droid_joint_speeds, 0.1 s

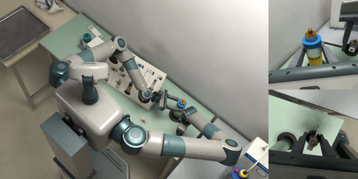R joints 85 55 -121 118 -112 60 -29, 469 -318 89, 0 1 -100, -99 -15 -1, 46. L joints 73 6 -125 95 -30 -43 -63, 590 -222 137, 53 -77 -34, -82 -57 0, 57. Torso joints 902. Base. Camera -309 -488 1761, 41 30 -86, 67 -74 7

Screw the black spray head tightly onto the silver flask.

[0.34, -0.13, 0.14, 0.03, 0.42, 0.23, -0.60, 0.74, 0.00, 0.00, 0.00, 0.01, 0.01, -0.01, -0.01, 0.65, 0.000, 0.000, 0.000, 0.00]
